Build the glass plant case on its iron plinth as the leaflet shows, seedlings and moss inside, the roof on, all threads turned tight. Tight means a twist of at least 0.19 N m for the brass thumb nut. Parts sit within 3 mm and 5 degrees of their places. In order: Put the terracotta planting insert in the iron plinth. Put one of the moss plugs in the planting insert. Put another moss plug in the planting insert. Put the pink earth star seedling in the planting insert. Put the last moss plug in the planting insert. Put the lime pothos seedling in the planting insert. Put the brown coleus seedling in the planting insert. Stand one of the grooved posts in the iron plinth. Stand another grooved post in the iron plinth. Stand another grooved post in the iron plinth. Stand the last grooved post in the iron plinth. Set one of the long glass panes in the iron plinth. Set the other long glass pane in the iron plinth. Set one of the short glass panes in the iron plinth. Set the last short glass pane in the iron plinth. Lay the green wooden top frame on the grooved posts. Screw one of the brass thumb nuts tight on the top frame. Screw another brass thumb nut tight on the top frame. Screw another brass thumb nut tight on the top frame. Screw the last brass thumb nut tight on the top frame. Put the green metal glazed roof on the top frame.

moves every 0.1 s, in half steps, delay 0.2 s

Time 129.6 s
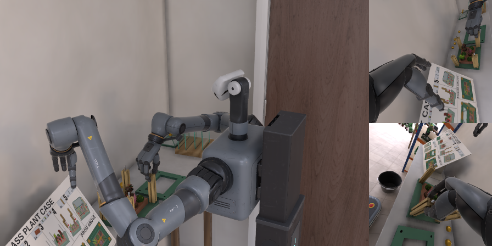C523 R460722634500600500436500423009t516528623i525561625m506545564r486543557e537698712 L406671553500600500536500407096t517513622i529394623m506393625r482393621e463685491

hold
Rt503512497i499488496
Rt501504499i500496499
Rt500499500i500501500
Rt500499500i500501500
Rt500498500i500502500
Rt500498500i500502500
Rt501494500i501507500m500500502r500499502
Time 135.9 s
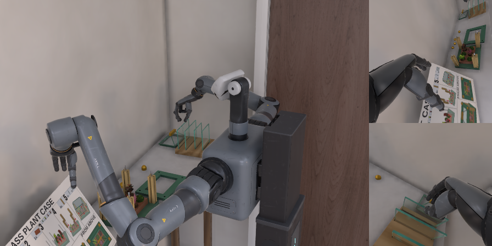C523 R494715768490598480407498538016t517531623i525563625m506563625r487540567e589682712 L406671553500600500536500407096t517513622i529394623m506393625r482393621e463685491

hold
R500502500
R501508499500502500500
R503518497
R503528497e512498495
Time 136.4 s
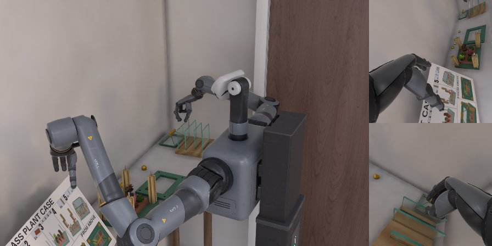C523 R494716768490598481408498538016t517531624i525563625m506563625r487540567e589682712 L406671553500600500536500407096t517513622i529394623m506393625r482393621e463685491

R501534499503500500500e506506498
R501528499e507508496
R501520499
hold
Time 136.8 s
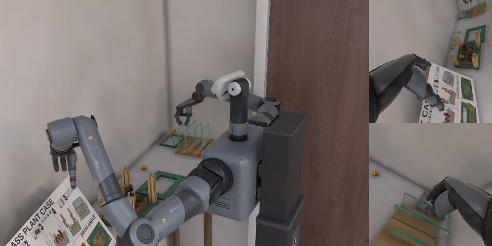C523 R494722767490598482408498539016t517531624i525563625m506563625r487540567e591683711 L406671553500600500536500407096t517513622i529394623m506393625r482393621e463685491

R500502500
hold
hold
Rt500506500i500495500m500495500
hold
